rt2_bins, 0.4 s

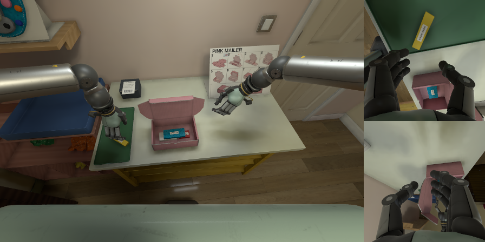R 600 -181 157, 10 54 -83, -100 4 -9, 26, tips 0 -23 145, 23 21 147, 0 21 147, -23 21 147. L 491 288 120, 3 -1 -100, 99 -15 3, 63, tips 0 41 145, 23 -40 147, 0 -39 146, -23 -40 147. Base. Head 0 55. Camera 127 1 713, 57 0 -82, 0 -100 0

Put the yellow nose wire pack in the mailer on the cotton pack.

0 128 128 128 128 128 128 201 128 128 128 128 128 128 128 128 128 128 128 128 139 186 106 128 133 63 154 128 123 128 128 133 128 128 134 128 128 134 128 128 128 128 128 128
